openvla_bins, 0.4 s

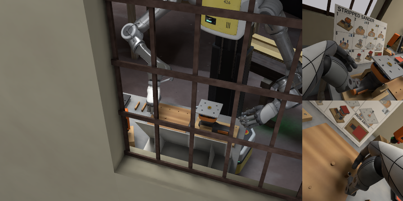R 26 64 1912, 3 74 67, -19 67 -72, 11, tips 17 32 122, 18 70 124, 7 47 80, -11 43 72. L 435 75 1695, -68 16 71, 51 -59 62, 27, tips 15 -29 134, 24 -72 136, 6 -72 135, -11 -73 131. Base. Camera 1358, -4 -74 -67

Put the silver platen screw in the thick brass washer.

129 130 130 127 128 127 18 128 130 128 128 125 128 128 128 128 128 128 128 128 128 128 128 128 128 66 128 128 128 128 128 128 128 128 128 128 128 128 128 128 128
